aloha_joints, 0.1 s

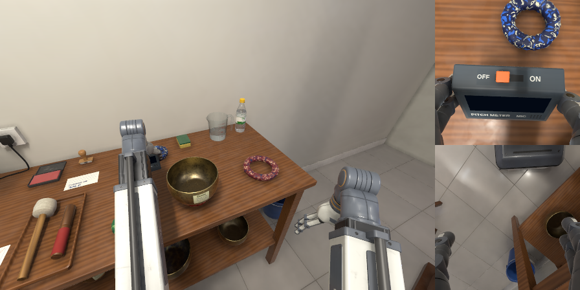R joints 0 113 4 0 -113 -90, 441 -170 36, 0 0 -100, 0 100 0, 126, tips 0 -75 146, 12 74 147, -12 74 147. L joints 40 114 70 -3 -86 96, 475 539 100, 33 34 -88, 72 -69 0, 106, tips 0 63 146, 12 -60 147, -12 -60 147. Torso joints 466. Camera 43 33 594, 76 30 -57, 37 -93 0
[0.692, 1.993, 0.070, -0.051, -1.502, 1.674, 0.84, 0.000, 0.063, 0.146, 0.012, -0.060, 0.147, -0.012, -0.060, 0.147, 0.001, 1.971, 0.004, 0.000, -1.972, -1.571, 1.00, 0.000, -0.075, 0.146, 0.012, 0.074, 0.147, -0.012, 0.074, 0.147, 0.466]

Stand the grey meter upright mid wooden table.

[0.785, 1.968, 0.059, -0.012, -1.476, 1.590, 0.72, 0.000, 0.053, 0.148, 0.012, -0.051, 0.148, -0.012, -0.051, 0.148, 0.000, 1.971, 0.004, -0.001, -1.971, -1.571, 1.00, 0.000, -0.075, 0.146, 0.012, 0.074, 0.147, -0.012, 0.074, 0.147, 0.466]
